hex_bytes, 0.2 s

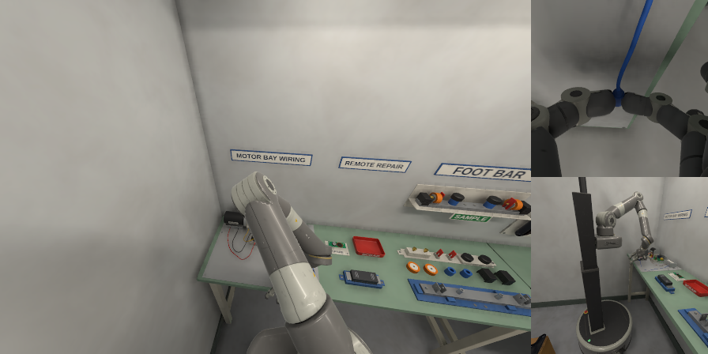R 49 865 392, -57 82 8, -13 1 -99, 5, tips 0 -16 158, 30 92 178, 0 12 159, -30 92 177. Base. Camera 1741, 0 60 80, 100 0 0

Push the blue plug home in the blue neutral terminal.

7627BC7537F68E27C0FFF800800800800800800800800800800800800800800800
